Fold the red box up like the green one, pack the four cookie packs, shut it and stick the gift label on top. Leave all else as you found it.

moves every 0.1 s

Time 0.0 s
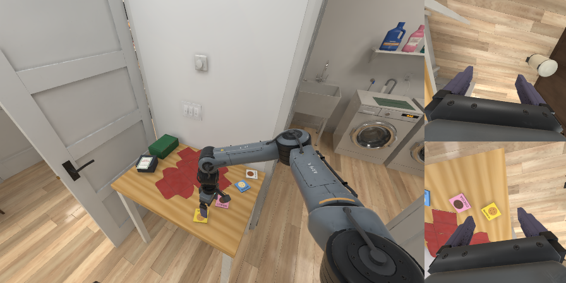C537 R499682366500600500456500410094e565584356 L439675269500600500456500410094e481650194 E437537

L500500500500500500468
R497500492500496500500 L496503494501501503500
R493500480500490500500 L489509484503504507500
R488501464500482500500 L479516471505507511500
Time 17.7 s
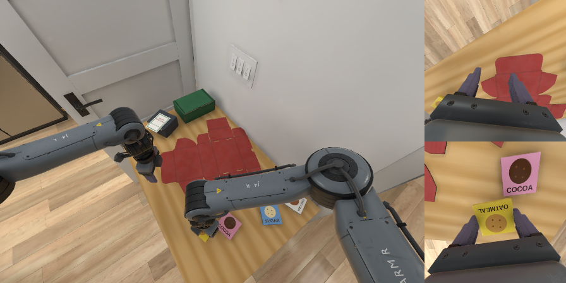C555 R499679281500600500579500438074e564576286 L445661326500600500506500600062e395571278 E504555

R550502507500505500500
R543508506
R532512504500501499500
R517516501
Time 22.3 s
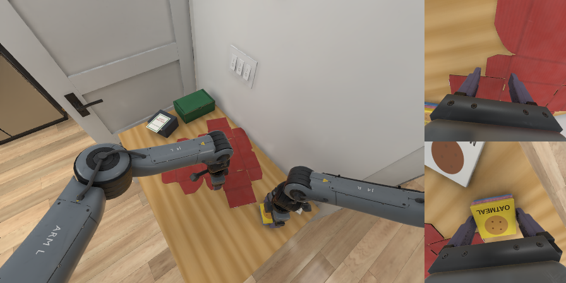C555 R563689295500600499507499400087e617579266 L506680326498600508477492597062e447583290 E504555

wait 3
R500499500
R500493500
R498484501
R489477505
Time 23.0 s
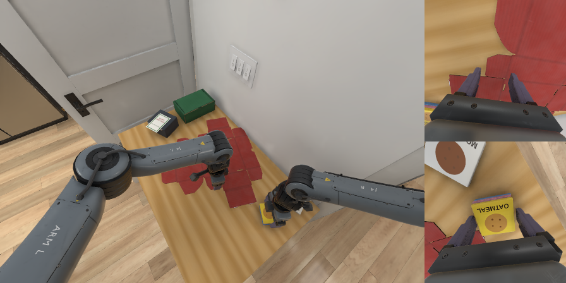C555 R563686295500600499507499400087e618577266 L506680326498600508477492597062e447583291 E504555

R477475510500498500500
R462482516500496500500e470491523
R453492523500494500460e457497529
R454498532500493500460e454501527
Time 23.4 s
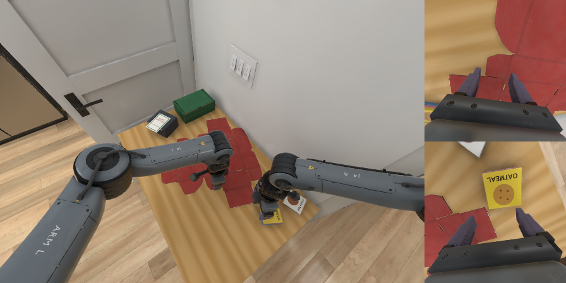C555 R548679301500600499513500401087e606574275 L506681326498600508477492597062e447583290 E504555

R463500541500493500460e455501523 L500500500e500498500
R479500550500494500500e460500517 Le500497500
R493499557501495500460e465499512
R502500557501497500461
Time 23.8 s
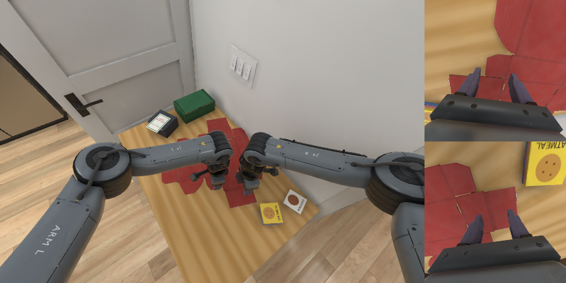C555 R537679322500600499522499402047e588574282 L506680326498600508477492597062e447582291 E504555

R505502554501498500500
R505506544
R503507532
R502505517
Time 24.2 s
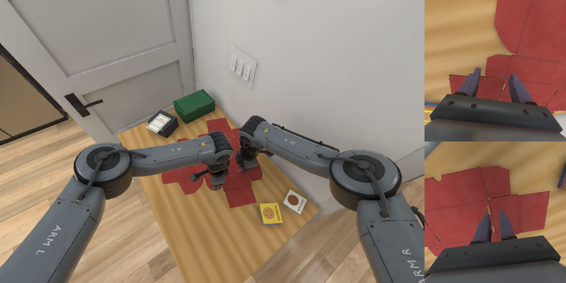C555 R538680342500600499524499403021e572578285 L506681326498600508477492597062e448582291 E504555

hold
hold
hold
hold
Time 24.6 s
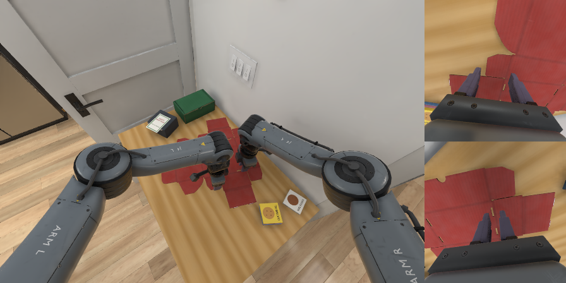C555 R538681343500600500524500403021e571579285 L506681326498600508477492597062e448582291 E504555

hold
R501510500 L501505501500499500500
R501519500 L501511501500499499500
R501521499 L500515500
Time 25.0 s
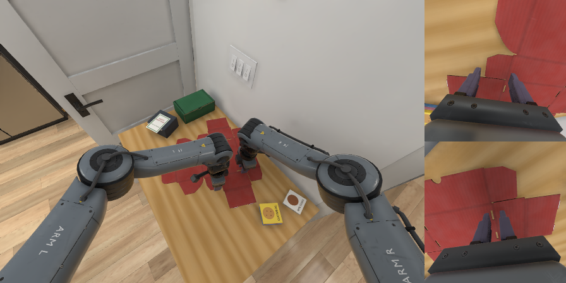C555 R539686343500600500524500403021e570582285 L506684326499600507476492597062e448584290 E504555

R500519500 L499515500
R500515501 L501513500
R500512500 L501510500
R500508500 L500507500
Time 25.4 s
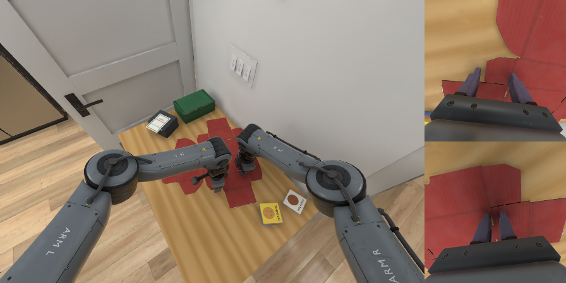C555 R539692343500600500524500403021e567587284 L506689327499600508476492597062e449587289 E504555

R500506500 L500505500
R500507500
R500509500
hold
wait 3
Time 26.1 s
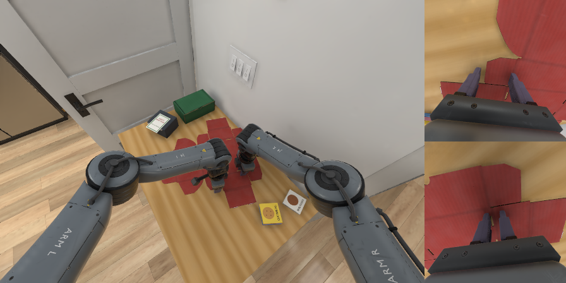C555 R539692343500600500524500403021e566587284 L506690326499600508476492597062e450588289 E504555

L499499500
L498499500
hold
hold
hold
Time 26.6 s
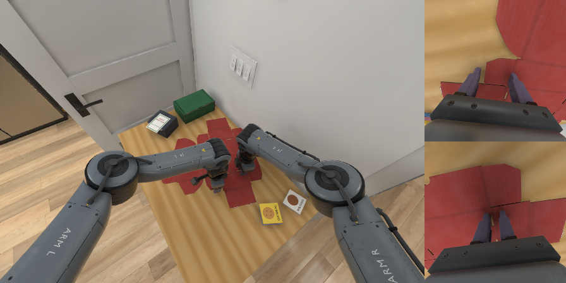C555 R539692343500600500524500403021e566587284 L506690327499600508476492597062e449588289 E504555

L499505501
L498509503
L497507506
L497502509
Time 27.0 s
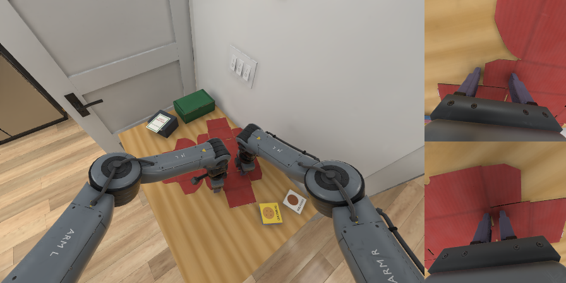C555 R539692343500600500524500403021e566587284 L505692327499600506477494597063e450589289 E504555

L497502510
L497500507
L497497505
L498493504
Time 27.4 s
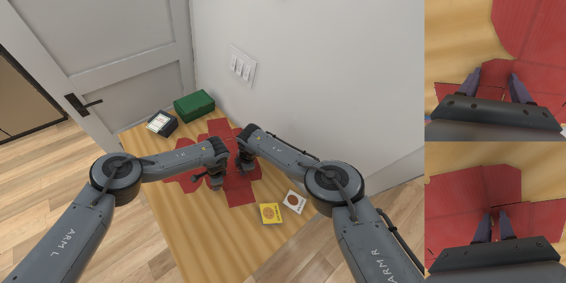C555 R539692343500600500523500403021e566587284 L505691329499600507477493597062e451589289 E504555

L498488504
L498485505
L497482508
L497480511
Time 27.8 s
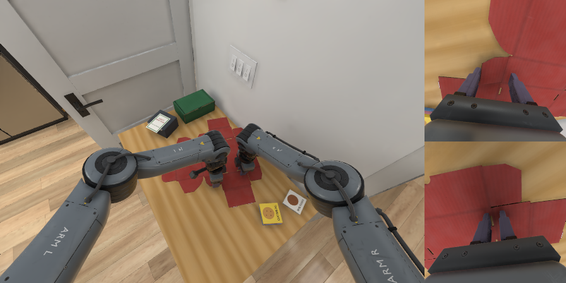C555 R539692344500600500523500403021e566587284 L504685331499600507477493597063e449586290 E504555

L495480516502499501500
L494482521503499501500
L493487525503500501500
L492492529504500501500
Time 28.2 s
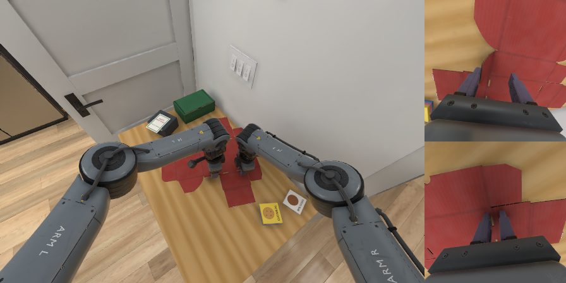C555 R538692344500600500523500403021e566587284 L502677340498600509477491597063e451581290 E504555

L492501530505499501500
L492509529506499501500
L493519523506500502500
L494526517505500502500
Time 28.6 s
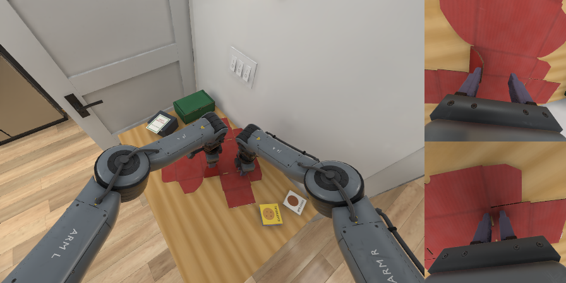C555 R538692343500600500523500403021e566587284 L499680352496599516477484596062e457583289 E504555

L496532509504500501500
L497525509504500500500
L498515505
L499503500501500501472
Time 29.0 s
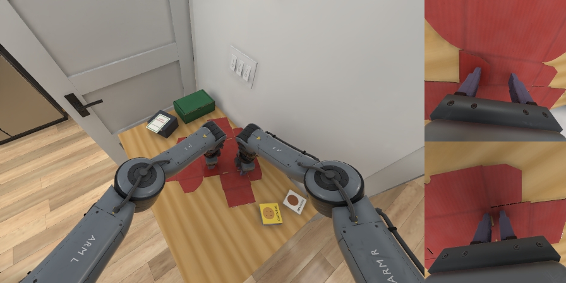C555 R539692344500600500523500403021e566587284 L498688355496598519477480595062e463590286 E504555

L501486495499500500500
L502475487496500499500e481477510
L506485470492500498500
L509503454488500498500
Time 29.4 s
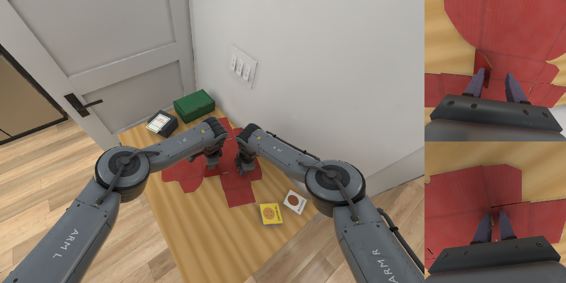C555 R539691344500600500523500403021e566587284 L501682346498599512477488596039e457584289 E504555

L509513458488500497500
L506515474491500498466
L503510487494500499500
L501504494
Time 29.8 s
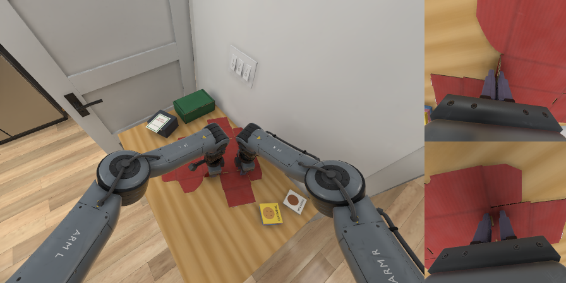C555 R538691344500600500523500403021e566587284 L503686337500600500476500597007e456587289 E504555

hold
hold
R500497497
R500485497 L499501497
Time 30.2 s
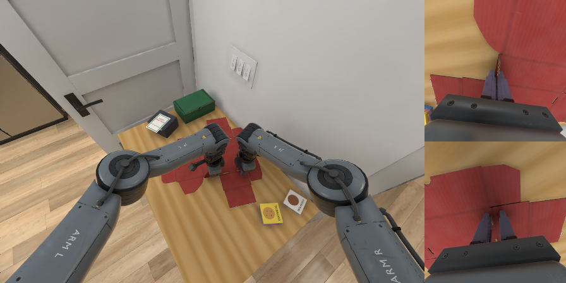C555 R539690343500600500524500403021e567586284 L503686336500600500477500597006e456587289 E504555

R500472499 L495500496500502500500
R501467501e512474502 L491500495500506500500
R500479501 L486500491500511500500
L481500486500515500500
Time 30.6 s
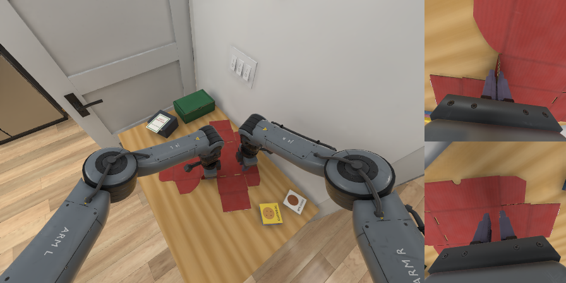C555 R539680343500600500524500403021e572578285 L499686333500600501489499599006e449586290 E504555

L476500481500517500500
L474500480499520500500
R500500500 L473500484499522500500
L474501488500523500500e473488500
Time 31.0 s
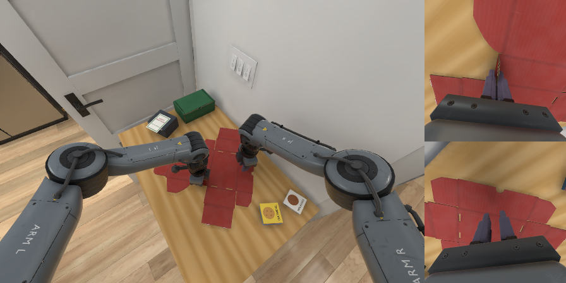C555 R539680343500600500524500403021e572578285 L487686325500600500521500598006e434582291 E504555

L474501493500525500500
L475500499500526500500
L477500504500526500500
R499500499500497500500 L478500508500526500500
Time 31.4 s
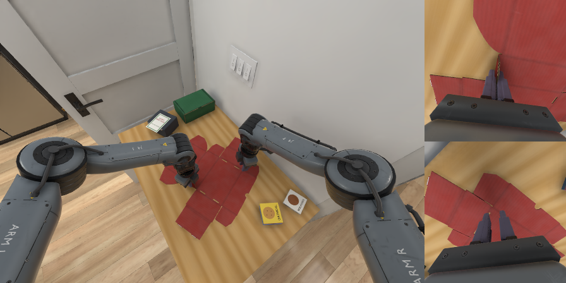C555 R539680343500600500524500403021e572578285 L477686325501600500557500582006e425577290 E504555

R492501493500481500500 L480500511500527500500
R485501487500464500500 L481500514500527500500
R483501485500455500500 L482501516500526501500
R486501487500451500528 L484500518501526500500e503491501
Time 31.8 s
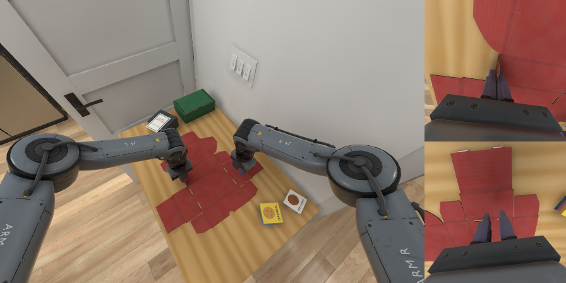C555 R533680338500600500572500430021e572574285 L468686331500600500585500552006e424574290 E504555

R488501488500449500500 L487500516501523500500e504493502
R488501488500449500500e497494500 L490500514500519500500e501503501
R487501488500450500500e498499500 L494500511500514500500e499508500
R485501486500453500500e498501500 L496501508501509500530e499504500
